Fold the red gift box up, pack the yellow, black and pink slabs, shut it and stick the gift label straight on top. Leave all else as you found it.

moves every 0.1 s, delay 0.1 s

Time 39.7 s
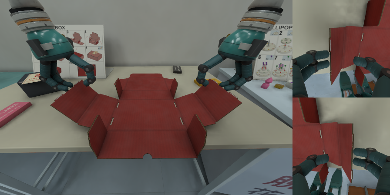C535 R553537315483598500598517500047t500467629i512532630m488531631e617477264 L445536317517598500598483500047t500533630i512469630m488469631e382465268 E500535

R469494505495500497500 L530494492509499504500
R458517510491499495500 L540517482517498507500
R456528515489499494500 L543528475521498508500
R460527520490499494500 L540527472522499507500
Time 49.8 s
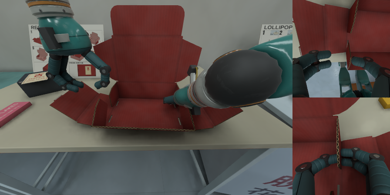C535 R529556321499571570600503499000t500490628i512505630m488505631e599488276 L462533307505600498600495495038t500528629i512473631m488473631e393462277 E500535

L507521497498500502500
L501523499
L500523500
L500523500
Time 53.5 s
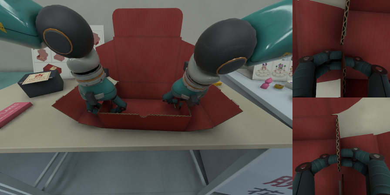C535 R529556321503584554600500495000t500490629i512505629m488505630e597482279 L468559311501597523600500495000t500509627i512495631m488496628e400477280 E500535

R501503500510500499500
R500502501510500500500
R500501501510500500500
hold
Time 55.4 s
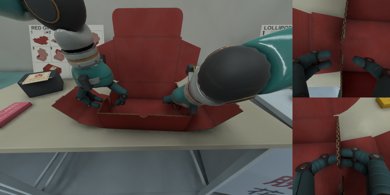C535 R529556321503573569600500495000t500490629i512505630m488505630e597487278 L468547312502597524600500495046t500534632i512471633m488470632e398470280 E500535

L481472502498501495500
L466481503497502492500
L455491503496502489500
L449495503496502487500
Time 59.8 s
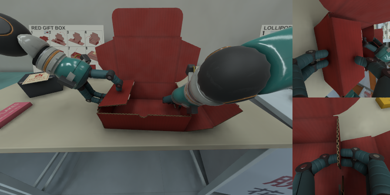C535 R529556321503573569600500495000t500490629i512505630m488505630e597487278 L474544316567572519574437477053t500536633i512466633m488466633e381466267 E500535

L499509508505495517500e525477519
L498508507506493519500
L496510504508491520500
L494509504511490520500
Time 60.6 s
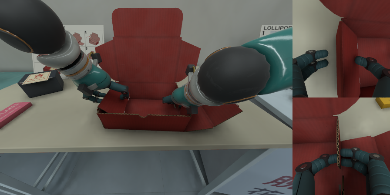C535 R529556321503573569600500495000t500490629i512505630m488505630e597487277 L470550321516585550599489488053t500536632i512466633m488466633e398462280 E500535

Lt500495500e507505504
L495505501500499502500
Lt500494500
hold
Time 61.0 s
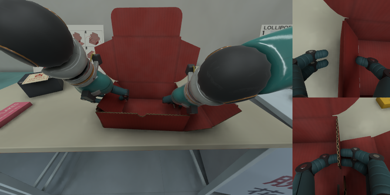C535 R528556321503573569600500495000t500490629i512505630m488505630e597487278 L468550321506581558600497494055t500538632i512466633m488466633e401464282 E500535

L496505501t500495500i500502497m500503497
L499507501500499502500t500497500i500511497m500511497
L502509501501498503500i500512498m500512498
L502509501i500511499m500511499
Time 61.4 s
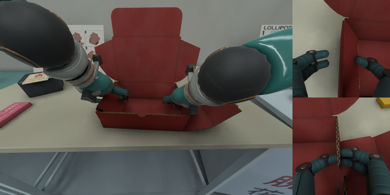C535 R528556321503573569600500495000t500490629i512505630m488505630e597487278 L469550321506581558600498494051t500537632i512469631m488469631e402464283 E500535

Li500512500m500512500
Lt500498501i500512500m500512500
L497505500t500495499i500499500m500499500
L497506500t500492498i500497499m500497499
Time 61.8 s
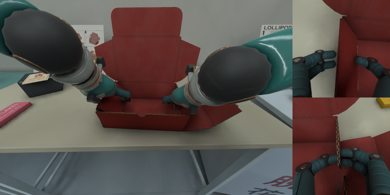C535 R528556321503573569600500495000t500490629i512505630m488505630e597487278 L470552321504581559600499495037t500538632i512484631m488484631e404466284 E500535

hold
L497506500t500494499i500499499
L496506500t500495499
Rt500513492m500486491 L496506500
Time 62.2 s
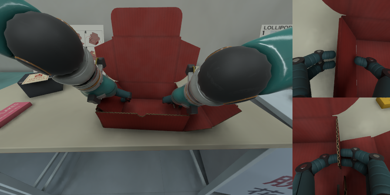C535 R528556321503573569600500495000t500490629i512505630m488505630e597487278 L470552321504580559600499495036t500535631i512481630m488481630e404467284 E500535

L496507500
hold
L495507500
L495507500
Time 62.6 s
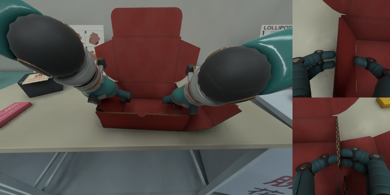C535 R528556321503573569600500495000t500490629i512505630m488505630e597487278 L470553322504580559600499495036t500534630i512481630m488481630e404467284 E500535

L495508499
hold
L495508500
L495508500
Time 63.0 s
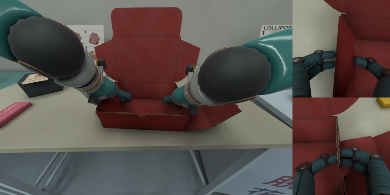C535 R528556321503573569600500495000t500490629i512505630m488505630e597487278 L470553321504580559600498495036t500534630i512481630m488481630e404467284 E500535

L495508500
hold
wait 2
L496506499
L497505499
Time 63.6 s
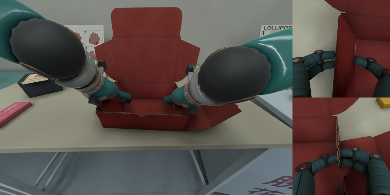C535 R528556321503573569600500495000t500490629i512505630m488505630e597487278 L470554322504580559600498495036t500534630i512481630m488481630e404468284 E500535

L498506499
L497507500
hold
hold
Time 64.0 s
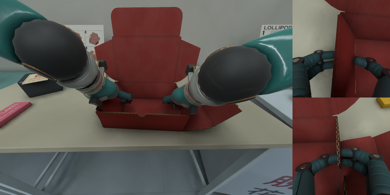C535 R528556321503573569600500495000t500490629i512505630m488505630e597487278 L471554321504580559600499495036t500534630i512481630m488481630e405468284 E500535

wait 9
L497504499
hold
L498505500
L498506500
hold
Lt500496500i500501500m500501500
Lm500502499
Lt500495499i500502499
Lt500494499
Li500503499m500503499
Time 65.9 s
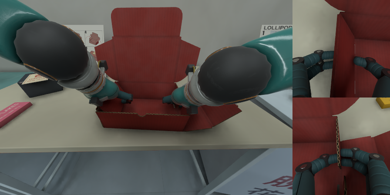C535 R528556321503573569600500495000t500490629i512505630m488505630e597487278 L471554321504580559600499495035t500533630i512481629m488481630e405468284 E500535

Rt500514491m500487492 Lt500493499
Li500503499
Lt500492499i500503499m500503499
Lt500492498i500504499m500504499
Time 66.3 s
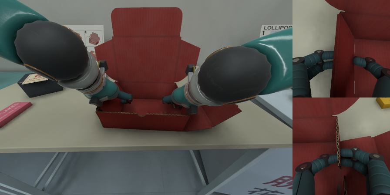C535 R528556321503573569600500495000t500490629i512505630m488505630e597487278 L471554321504580559600499495034t500533630i512482629m488481629e405468284 E500535

Lt500492498
Lt500491497i500505498m500505498
Lt500490496i500506498m500506498
hold
Lt500492498i500504499m500504499
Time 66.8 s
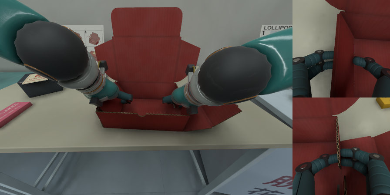C535 R528556321503573569600500495000t500490629i512505630m488505630e597487278 L471554321504580559600499495033t500532630i512482629m488482629e405468284 E500535

L497502499t500497499i500501499m500501499
R501504500 L497500499t500501501i500499500m500499500
R502505500 L497499500t500501503i500497500m500497500
R502506500 L497498500t500502505i500496500m500496500
L497497501t500502506i500495500m500495500
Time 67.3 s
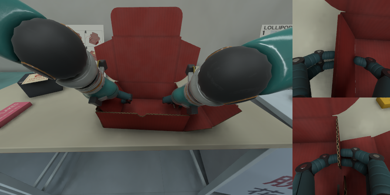C535 R528556321503573569600500495000t500490629i512505630m488505630e597487278 L470553321503581559600499495036t500534632i512481629m488481629e405468284 E500535

R501507499 L498497501t500507510i500486505m500486505
Lt500506507i500487505
R502508499
Lt500498500m500496501
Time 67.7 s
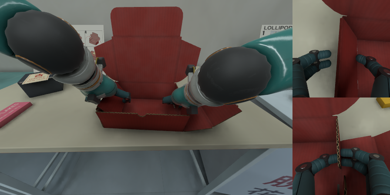C535 R528556320503573568600500495000t500490629i512505630m488505630e597487278 L470552321503581559600500495055t500542642i512470633m488469633e404467284 E500535

Lt500495498
Lt500495497i500499500
Rt500514490i500491494 Lt500498498
Lt500497497
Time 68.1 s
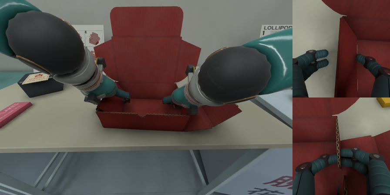C535 R528556320503573568600500495000t500490629i512505630m488505630e597487277 L470552321503581559600500495057t500540641i512466634m488466634e404467284 E500535

hold
Rt500511493i500493495m500490494
R502506499t500504498i500497499m500496499
R502505499t500499500i500501500m500501500 Lt500497500
Rt500498500i500502500m500502500 Lt500497500
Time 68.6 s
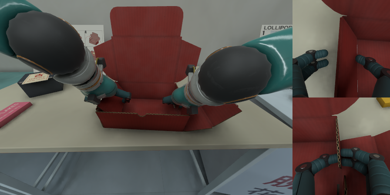C535 R529556320503573568600500495000t500490629i512505630m488505631e597487277 L470552321503581559600500495056t500539638i512466634m488466634e404467284 E500535

R501504499t500496500i500503500m500503500 Lt500496500
Rt500496500i500504500m500504500 L499500500
Rt500494500i500507500m500508499
R500505500t500498500
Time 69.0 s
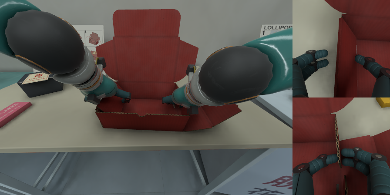C535 R529556320503573568600500495006t500485629i512509630m488509631e597487277 L470552321503581559600500495055t500538639i512466634m488466634e404467284 E500535

R500505501m500504500 Lt500496500
R501506502
R501506502
R501506502
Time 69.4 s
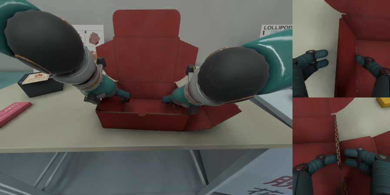C535 R529557321503573568600500495013t500484629i512514630m488514630e597487277 L470552321503581559600500495054t500537639i512466634m488466634e404466284 E500535

R500506502
R500506502
R500506502 Lt500498499
hold
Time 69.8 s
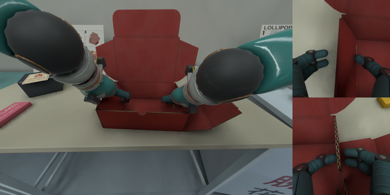C535 R529557322503573568600500495013t500484629i512514630m488514630e597487277 L470552321503581559600500495054t500537639i512466634m488466634e404466284 E500535

R501505501
hold
hold
hold
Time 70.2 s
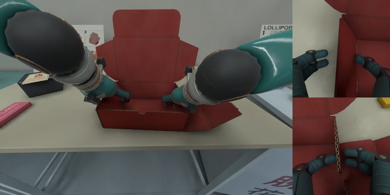C535 R529557323503573568600500495013t500484629i512514630m488514630e597488278 L470552321503581559600500495055t500537639i512466634m488466634e404467284 E500535

Rt500505500i500496500m500495500
hold
Rt500505500i500496500m500495500
R500504499t500504500i500496500m500495500
Rt500503500i500496500m500495500
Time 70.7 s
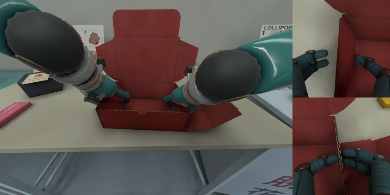C535 R529557323503573569600500495004t500489629i512510630m488510631e597488277 L470552321503581559600500495055t500537639i512466634m488466634e404467284 E500535

Rt500498500i500496500m500499500
Rt500500499i500501500m500499499
Rt500505497i500498498m500496497
Rt500511493i500494495m500492495
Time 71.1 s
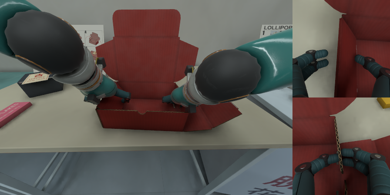C535 R529557323503573569600500495001t500489629i512507630m488508631e597488277 L470552321503581559600500495055t500537639i512466634m488466634e404467284 E500535

Rt500513491i500491494m500489493
Rt500512492
Rt500512492m500489494
Ri500492496 Lt500497500
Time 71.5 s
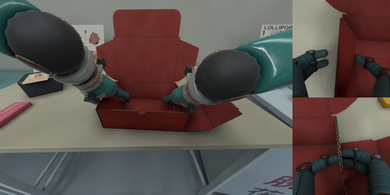C535 R529557323503573568600500495000t500491629i512506629m488507630e597488277 L470552321503581559600500495055t500538639i512466634m488466634e404467284 E500535

hold
R502504499502501499500
R502505498501501499500
R501506498499500500500
R501506498498500500500
R502507497498501499500
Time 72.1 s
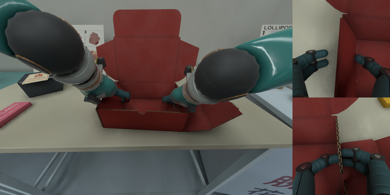C535 R528558323503574567600500495000t500491629i512506629m488506630e597487278 L470552321503581559600500495055t500537639i512466634m488466634e404467284 E500535

R502507497497501499500
R502508496497500500500
R502507497497500500500
R502508496497500500500 Lt500499499
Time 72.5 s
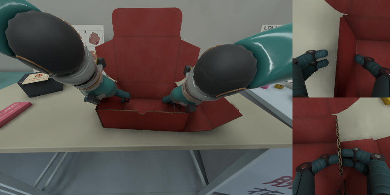C535 R529558322503576565600500495000t500491629i512506629m488506630e596487278 L470552321503581559600500495054t500537639i512466634m488466634e404467284 E500535

R502507497497501500500
hold
Lt500499500
R502507497
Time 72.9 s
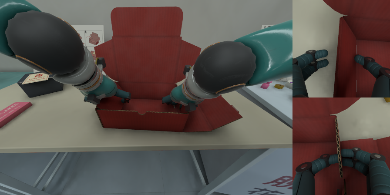C535 R528558322503578563600500495000t500491628i512506629m488506631e596486278 L470552321503581559600500495054t500537639i512466634m488466634e404467284 E500535

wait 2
L499500500t500499497i500508496m500508496
L498500501t500500496i500512496m500512496
L498501501i500511497
L499502500i500510499m500510499
L500502500i500512500m500512500
